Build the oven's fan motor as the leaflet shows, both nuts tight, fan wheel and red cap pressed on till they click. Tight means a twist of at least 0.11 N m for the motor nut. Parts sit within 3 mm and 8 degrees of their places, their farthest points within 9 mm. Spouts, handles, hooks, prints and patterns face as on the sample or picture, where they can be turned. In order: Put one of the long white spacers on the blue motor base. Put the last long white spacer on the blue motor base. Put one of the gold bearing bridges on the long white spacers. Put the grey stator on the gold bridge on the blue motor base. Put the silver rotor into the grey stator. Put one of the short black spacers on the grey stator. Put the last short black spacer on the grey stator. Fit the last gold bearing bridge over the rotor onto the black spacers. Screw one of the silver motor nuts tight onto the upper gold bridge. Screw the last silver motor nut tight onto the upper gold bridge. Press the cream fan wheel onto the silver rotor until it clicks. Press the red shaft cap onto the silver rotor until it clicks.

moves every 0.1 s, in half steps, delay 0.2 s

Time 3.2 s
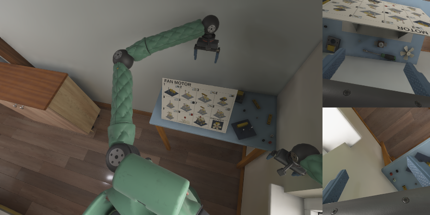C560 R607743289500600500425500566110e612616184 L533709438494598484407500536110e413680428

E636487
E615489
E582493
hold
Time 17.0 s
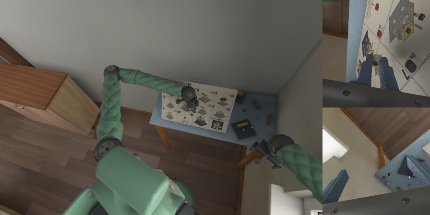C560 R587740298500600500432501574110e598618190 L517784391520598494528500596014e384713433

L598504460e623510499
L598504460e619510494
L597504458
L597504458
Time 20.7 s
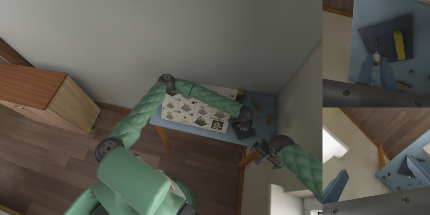C560 R587740298500600500432500574110e598617190 L594800360520598494528500596014e469727416

hold
hold
hold
L496508501
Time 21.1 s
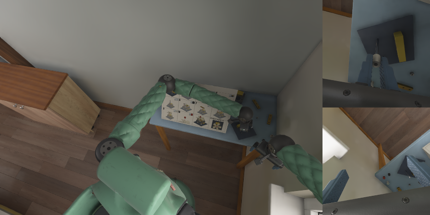C560 R587740298500600500432500574110e598617190 L595802360520598494528500596014e469728415

L496520501
L497534499
L497544499
L496550498e510530486
L497548499e510528486
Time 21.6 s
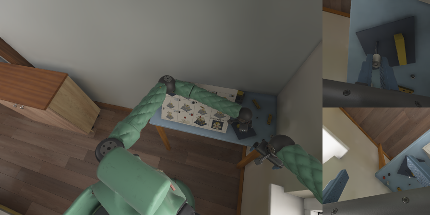C560 R587740298500600500432500574110e598617190 L595806361520598494528500596014e469731415

L497542499e510526486
L496532501
L496520498
L497512499500500500510
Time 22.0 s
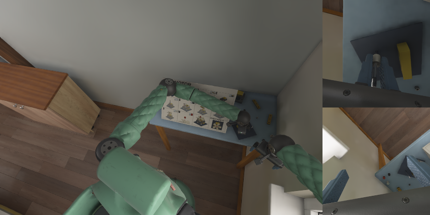C560 R587740298500600500432500574110e598617190 L595817361520598494527500596014e469736413

L497504499500500500507
hold
hold
hold
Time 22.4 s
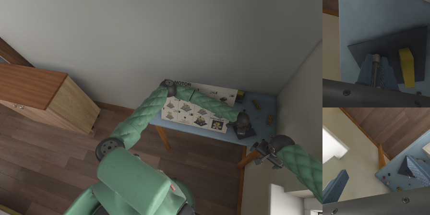C560 R587740298500600500432500574110e598617191 L594820361520598494527500596016e470738412

hold
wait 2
L497482499
L497464499
L497436499
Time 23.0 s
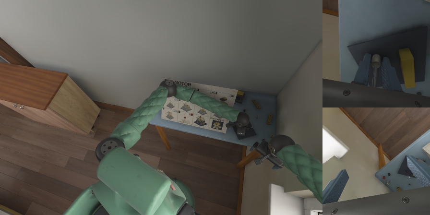C560 R587740298500600500432500574110e598617191 L594820360520598494527500596021e470738412

L497416499e509460506
L499406498e513452505
L503412498500500500510
L521436495
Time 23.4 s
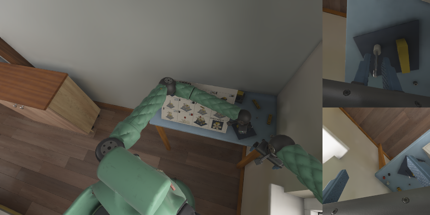C560 R587740298500600500432500574110e598617191 L595809360520598494528500596021e469732414

L542462494
L569492487
L588512484500502500500
L599522481e590520429
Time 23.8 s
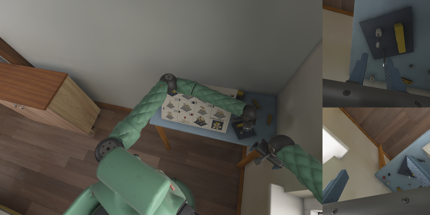C560 R587739298500600500432500574110e598617190 L599796360520598494528500596031e473725414

L599524482e593516423
L599522482
L595522484502500499500
L588520484
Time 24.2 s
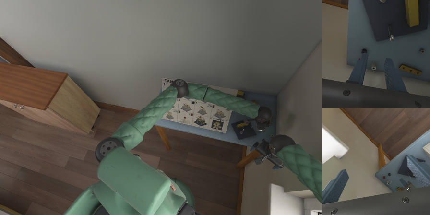C560 R588740298500600500432500574110e598617191 L620800356519598493529501596031e490727401

L576522487
L554532490
L527540496502502499500
L509534499e526522456
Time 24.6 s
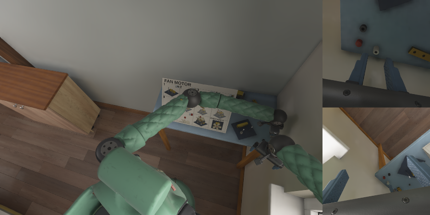C560 R587740298500600500432500574110e598617191 L639805353519598494529501596031e506731385

L498522501501500497500e519514470
L494508499
L494502499
hold
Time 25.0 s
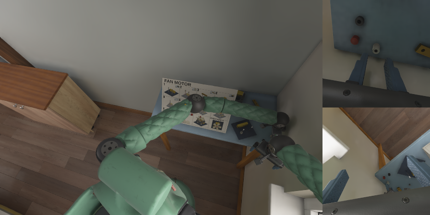C560 R587740298500600500432500574110e598617191 L644812353519598494529500596031e509734379

hold
hold
L497496499
L497502499
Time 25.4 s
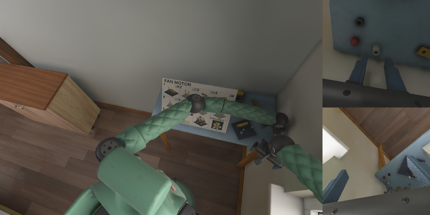C560 R587740298500600500432500574110e598617191 L643813352520598494529500596031e509734379

L497512499
L494524499
L494532499
L496532498
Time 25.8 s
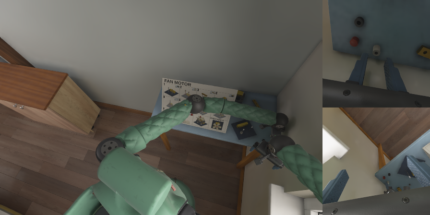C560 R587740298500600500432500574110e598617191 L644815352520598494529500596031e509735378

L497522499
L497512499
hold
hold
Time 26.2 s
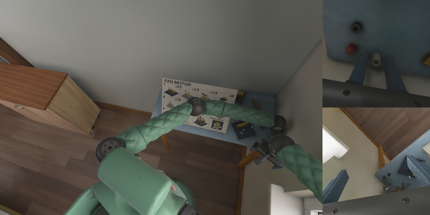C560 R587740298500600500432500574110e598617191 L643822352520598494529500596031e509739376

L496494501500500500479
hold
hold
hold
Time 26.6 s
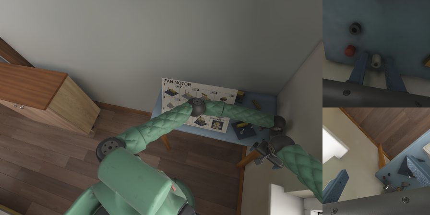C560 R587740298500600500432500574110e598617191 L643822352520598494529500596031e509740376

hold
hold
L496484501
L493468500
L482446505
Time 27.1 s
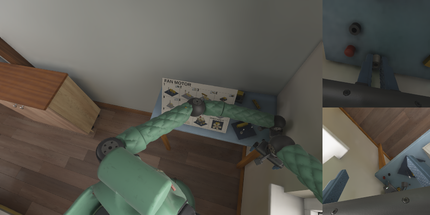C560 R587740298500600500432500574110e598617191 L643822352520598494529500596014e509740376

L466432511e487470531
L445432518e469468550
L426436523e457470561
L417442527
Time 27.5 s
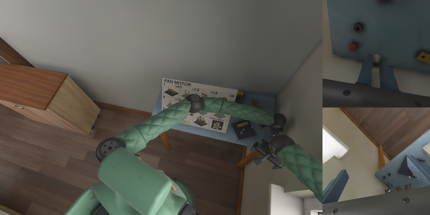C560 R587740298500600500432500574110e598617191 L640813353520598494529500596014e506735382

L415442528
L420448525
L425450522
L435460518e457484536
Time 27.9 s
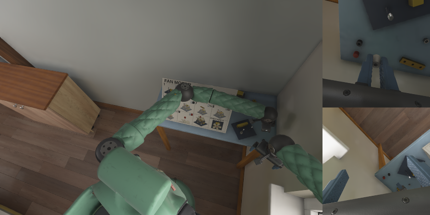C560 R587740298500600500432500574110e598617191 L624801359520598494529500596014e493728399

L448472516
L465494512500500500500
L476514507
L485522503
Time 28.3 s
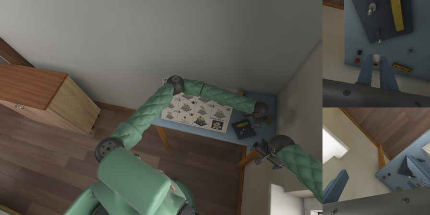C560 R587740298500600500432500574110e598617190 L611793363520598494529500596014e481723409

L494516502
L497508499
hold
hold
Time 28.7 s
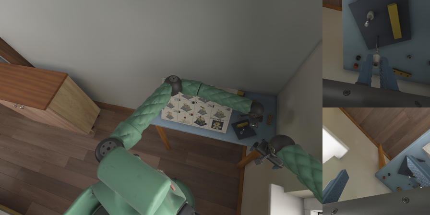C560 R587740298500600500432500574110e598617191 L609797364520598494529500596014e479726410

hold
hold
L497500499
L497504499
L497506499
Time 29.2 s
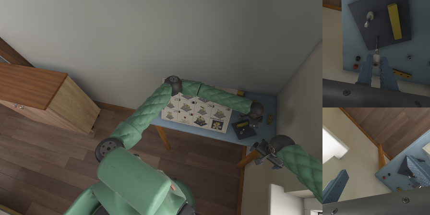C560 R587740298500600500432500574110e598617191 L609797364520598494529500596014e479726410

L497506499
L497506499
L497506499
L497506499
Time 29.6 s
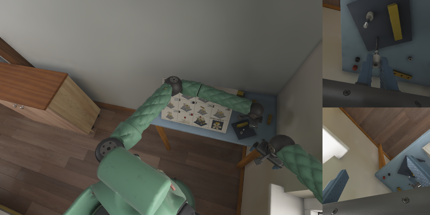C560 R587740298500600500432500574110e598617191 L609799364520598494529500596014e479727410

L496506498
L496506498
L497504499
hold
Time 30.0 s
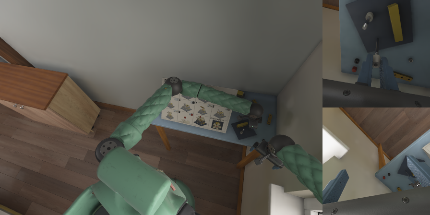C560 R587740298500600500432500574110e598617191 L609801364520598494529500596014e479728409

hold
hold
L496506501
L496520501
L497536499e516520484
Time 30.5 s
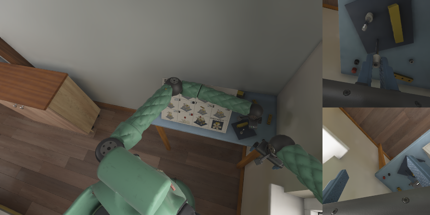C560 R587740298500600500432500574110e598617191 L609802364520598494529500596014e479729409

L497544499
L497548499
L496548501
L497540499
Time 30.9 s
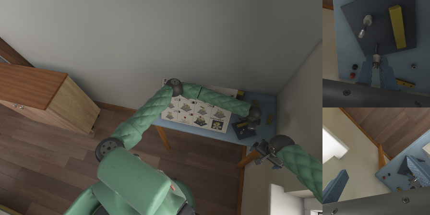C560 R587740298500600500432500574110e598617191 L609809364520598494529500596014e480731408

L496532501
L496520501
L497512499500500500510
L497502499500500500508
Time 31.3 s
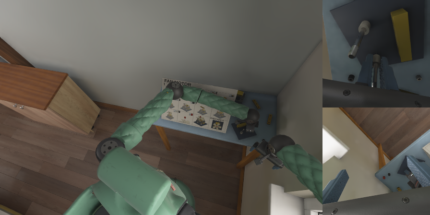C560 R587740298500600500432500574110e598617191 L609818364520598494529500596014e480737406

L496498498
L497496499
hold
hold
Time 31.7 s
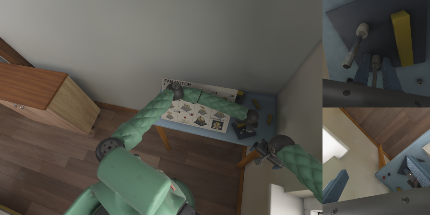C560 R587740298500600500432500574110e598617191 L609820364520598494529500596022e480738406

hold
L496484498
L496466498
L497440499e513470501
L497418502
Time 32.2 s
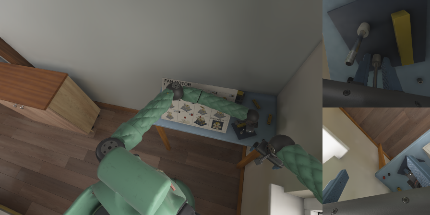C560 R587740298500600500432500574110e598617191 L609819364520598494529500596022e480738406

L497408502
L500416500500502500540
L514432507500504500540
L530458516500504500540
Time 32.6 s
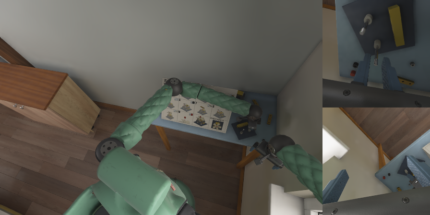C560 R587740298500600500432500574110e598617191 L609803364520598494529500596022e479730409

L552488527500506500540e549498465
L570512535500508500537e565508449
L582522539500508500500
L587524543500508500500
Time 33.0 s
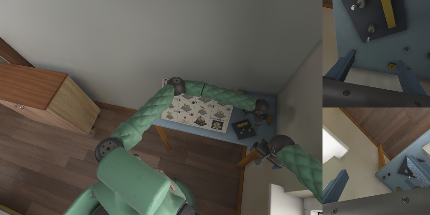C560 R587740298500600500432500574110e598617191 L617797368519598493533500594087e484726407

L584526542502508499500
L582526543501508497500
L573524540501508497500
L562526535502508499500
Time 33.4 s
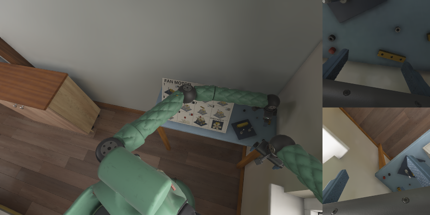C560 R588740298500600500432500574110e598617191 L636803377518598492539501592099e498729394

L538534520503506498500
L517538510502504499500
L502532506502502499500
L496520501
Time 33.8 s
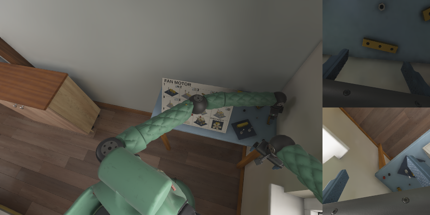C560 R588740298500600500432500574110e597617191 L648810383518598491544500590099e512732376

L493508500
hold
hold
hold
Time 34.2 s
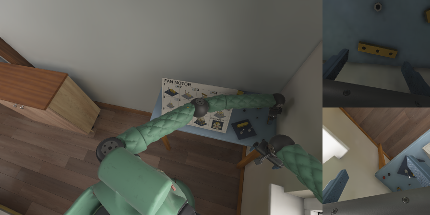C560 R587740298500600500432500574110e597617191 L649814384518598491544500590099e514735372

L493504497
L494516499
L494528499
L493532500
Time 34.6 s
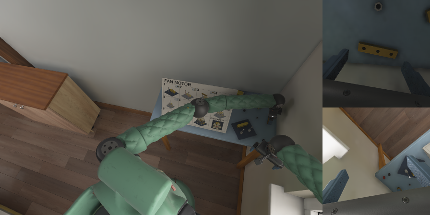C560 R587740298500600500432500574110e597617191 L649816384518598491544500590099e514735372

L490526500
L491512497
L491500497
hold
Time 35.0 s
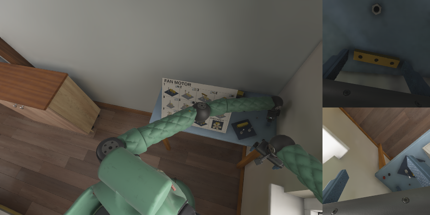C560 R588740298500600500432500574110e598617191 L649822384518598491544500590099e516739367

L492492498500500500479
hold
L491494497
hold
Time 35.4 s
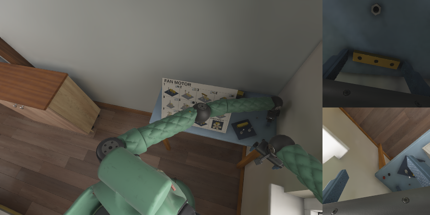C560 R587740298500600500432500574110e597617191 L650823384518598491544500590099e516739366

hold
hold
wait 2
L491480497502504499500
L489462495502508499500e517480479
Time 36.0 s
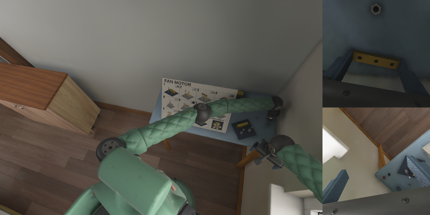C560 R587740298500600500432500574110e598617191 L649823384518598491544500590083e517739365

L484434494499518498500e506468506
L474410491499528498500
L454406483499534498500
L437416470500536500500
